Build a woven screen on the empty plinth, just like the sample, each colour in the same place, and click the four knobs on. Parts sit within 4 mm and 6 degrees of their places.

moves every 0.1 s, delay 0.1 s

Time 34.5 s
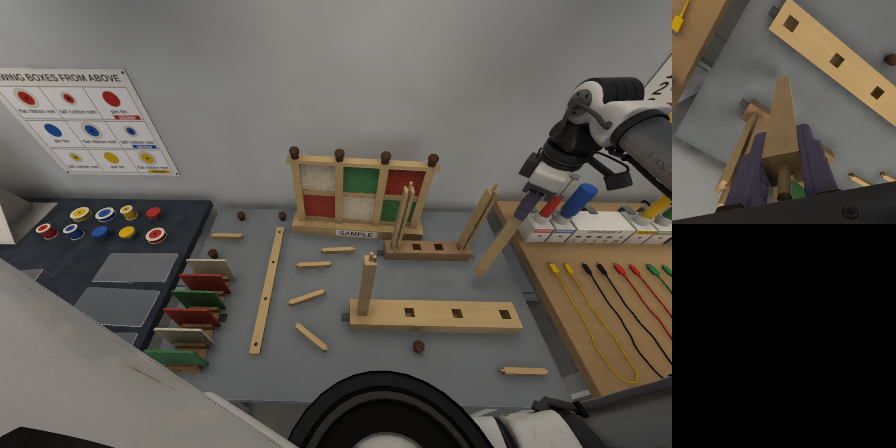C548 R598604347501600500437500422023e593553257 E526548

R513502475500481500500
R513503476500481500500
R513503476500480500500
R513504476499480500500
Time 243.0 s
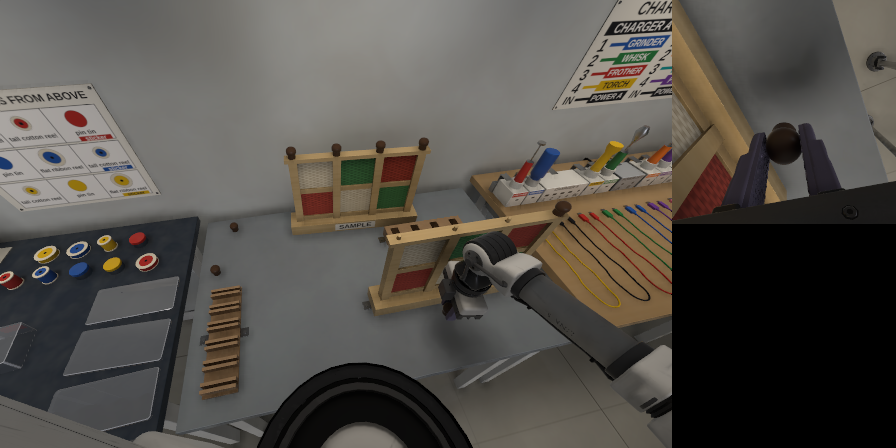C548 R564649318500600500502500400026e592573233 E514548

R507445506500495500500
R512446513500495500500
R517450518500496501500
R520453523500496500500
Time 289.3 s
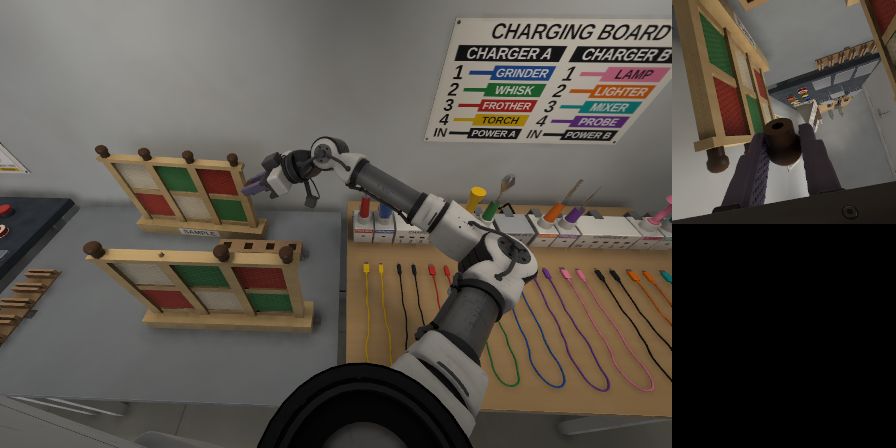C548 R443606373411545507489494401026e562599311 E514548

R484485477500483510500
R483487476500483510500
R482489475499483509500
R481490474498483509500
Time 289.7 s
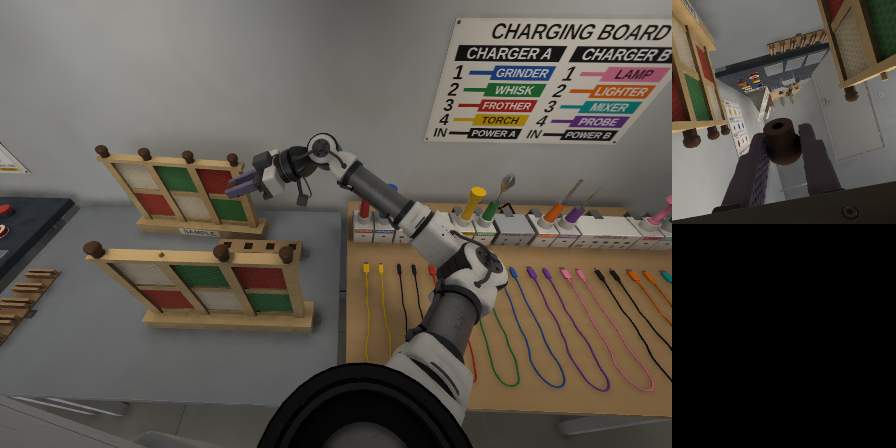C548 R437600364407533485513494401026e555607314 E514548

R481491475497483509500
R481493475497483510500
R481494474497483510500
R481496473496483509500
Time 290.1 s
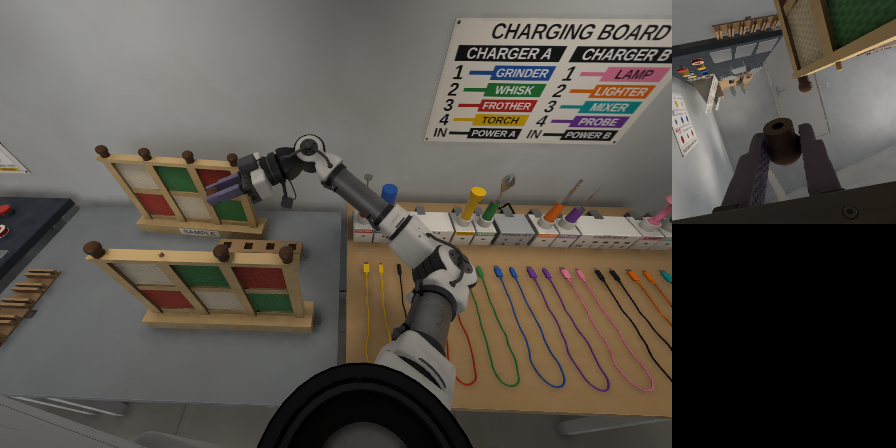C548 R429597354409520462537494407026e545614318 E514548

R481496474496483509500
R481496474496483509500
R481496474496483509500
R481496475496483509500
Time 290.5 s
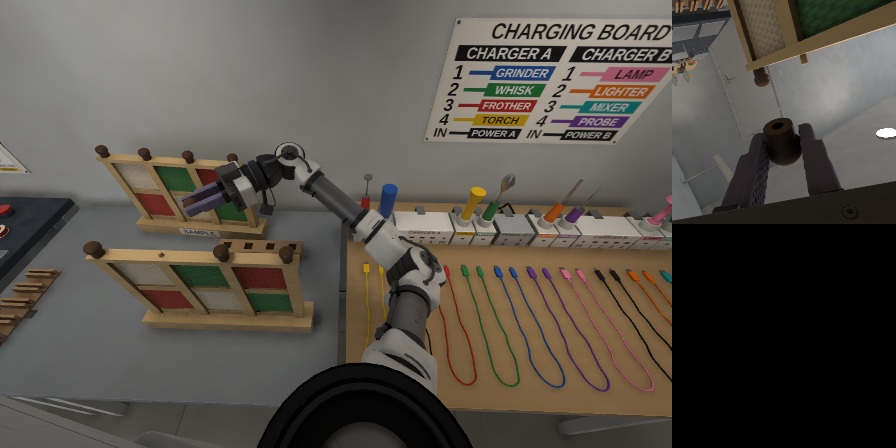C548 R421595343419507441558495419026e533619321 E514548

R481498475496483508500
R482501475496484508500
R484505475496486507500
R486509477496488506500
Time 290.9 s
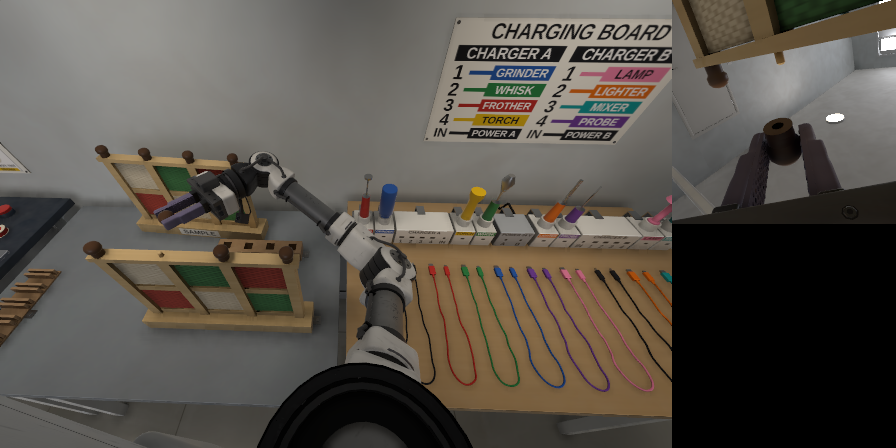C548 R414595333435494425576499435026e521622323 E514548

R489511481496490504500
R493509487497494502500
R497505494
hold
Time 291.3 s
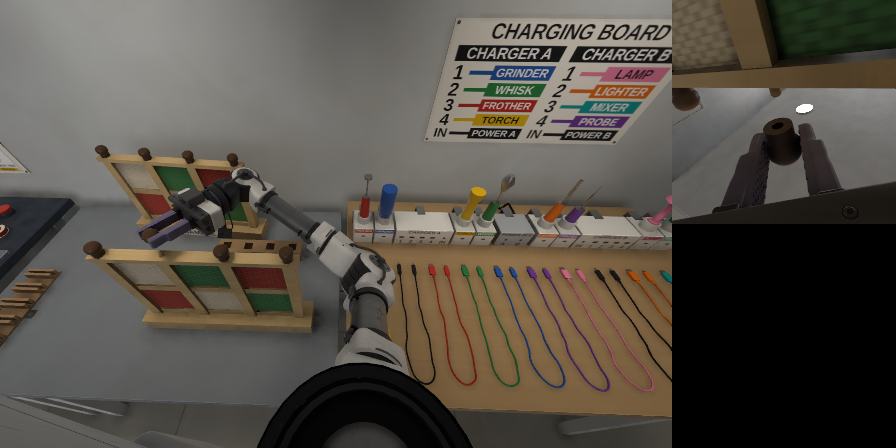C548 R410598326444488418583500444026e515625322 E514548

hold
R500505498501500500500
R501510497
R501512497501500499500
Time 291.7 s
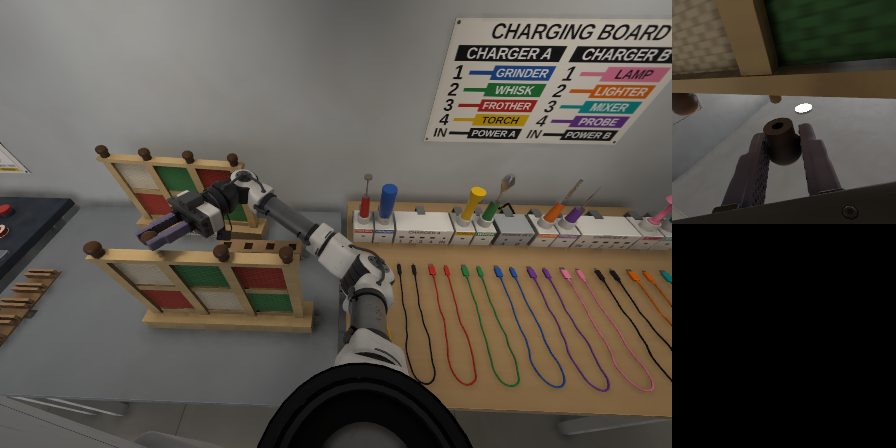C548 R410600326444488418583500444026e516626322 E514548

R501510498e503501499
R500509499e502500500
R500508499
R500505500
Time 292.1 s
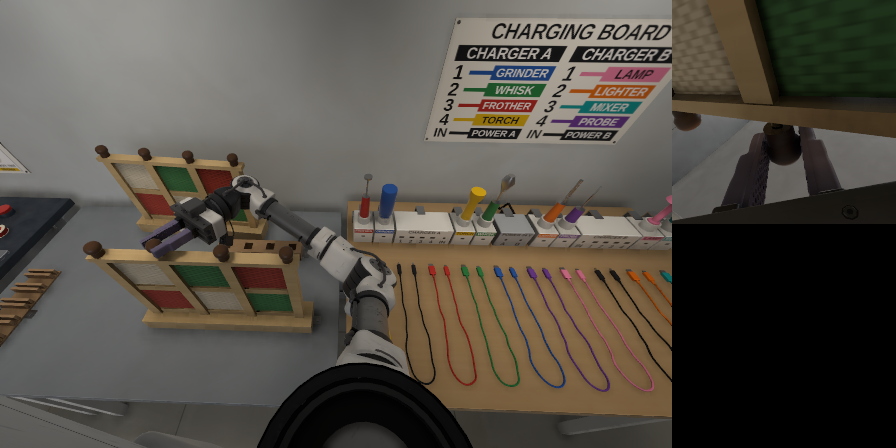C548 R411603325444489418583500444026e516627321 E514548

R500502500
hold
hold
R500503500
R500506500
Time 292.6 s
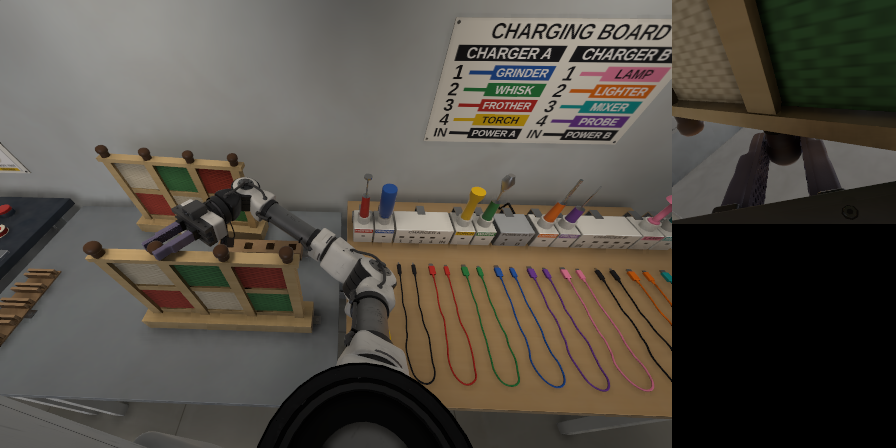C548 R411604325444489418583500444026e516627321 E514548

R500508500
R500507500
R499507500
hold
